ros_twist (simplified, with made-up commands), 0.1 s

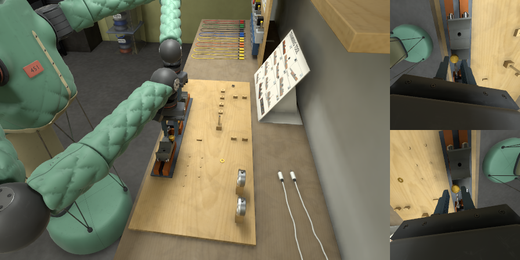R 663 -109 116, 0 -2 -100, -100 -9 0, 28. L 630 123 115, 0 2 -100, 95 -31 0, 28. Base. Camera 866 -743 720, -13 73 -67, 99 15 -3

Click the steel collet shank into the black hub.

right_twist: {linear: {x: 0.006, y: -0.168, z: 0.060}, angular: {x: 0.00, y: 0.00, z: 0.00}}
right_gripper: {position: 0.028}
left_twist: {linear: {x: 0.184, y: -0.054, z: 0.018}, angular: {x: -0.02, y: -0.02, z: -0.48}}
left_gripper: {position: 0.024}
cmd_vel: {linear: {x: 0.000, y: 0.000}, angular: {z: 0.00}}
